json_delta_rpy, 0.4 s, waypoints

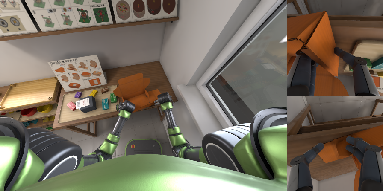R 478 -162 866, 26 26 -93, -25 95 20, 55, tips 0 -37 145, 12 35 146, -12 34 146. L 456 159 848, 44 -2 -90, -9 99 -7, 3, tips 0 4 141, 12 -19 144, -12 -13 147. Base. Head -2 60. Camera 97 -3 1665, 50 -2 -87, -3 -100 0

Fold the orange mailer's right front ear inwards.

{"right": {"position": {"x": 18.8, "y": 64.2, "z": 3.8}, "rotation": {"roll": 1.8, "pitch": 0.1, "yaw": -0.4}, "grip": 0.44, "thumb": {"thumb_x": 0.0, "thumb_y": 0.2, "thumb_z": 0.0}, "index": {"index_x": 0.0, "index_y": 0.1, "index_z": -0.1}, "middle": {"middle_x": 0.0, "middle_y": 1.6, "middle_z": 0.1}}, "left": {"position": {"x": -0.6, "y": 0.0, "z": -8.1}, "rotation": {"roll": 0.0, "pitch": 0.8, "yaw": 0.7}, "grip": 0.00, "thumb": {"thumb_x": 0.0, "thumb_y": -17.2, "thumb_z": -9.8}, "index": {"index_x": 0.0, "index_y": 13.2, "index_z": -4.7}, "middle": {"middle_x": 0.0, "middle_y": 23.1, "middle_z": -10.1}}, "base": {"forward": 0.4, "left": -0.1, "turn_left": 0.0}, "head": {"pan": -0.2, "tilt": -0.2}}
